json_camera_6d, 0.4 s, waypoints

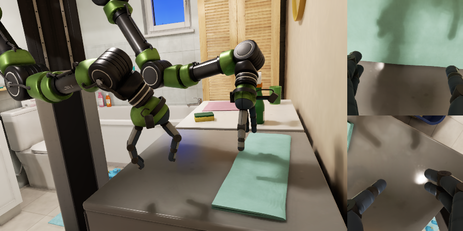R -43 105 605, 11 96 25, -98 15 -14, 60, tips 0 -39 146, 12 38 146, -12 38 146. L 212 60 723, 9 96 25, -44 26 -86, 126, tips 0 75 145, 12 -74 146, -12 -74 146. Camera 1191, -9 -97 -25
{"right": {"position": [-0.043, 0.105, 0.605], "rotation": [0.172, 0.228, -0.958, -0.979, 0.145, -0.141], "gripper": 0.060, "thumb": [0.000, -0.039, 0.146], "index": [0.012, 0.038, 0.146], "middle": [-0.012, 0.038, 0.146]}, "left": {"position": [0.212, 0.060, 0.723], "rotation": [0.895, 0.029, -0.444, -0.436, 0.263, -0.861], "gripper": 0.126, "thumb": [0.000, 0.075, 0.145], "index": [0.012, -0.074, 0.146], "middle": [-0.012, -0.074, 0.146]}}

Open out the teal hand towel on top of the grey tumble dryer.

{"right": {"position": [-0.043, 0.110, 0.606], "rotation": [0.172, 0.228, -0.958, -0.979, 0.145, -0.141], "gripper": 0.060, "thumb": [0.000, -0.040, 0.145], "index": [0.012, 0.038, 0.146], "middle": [-0.012, 0.038, 0.146]}, "left": {"position": [0.222, 0.126, 0.737], "rotation": [0.896, 0.037, -0.442, -0.436, 0.259, -0.862], "gripper": 0.126, "thumb": [0.000, 0.075, 0.145], "index": [0.012, -0.075, 0.146], "middle": [-0.012, -0.074, 0.146]}}
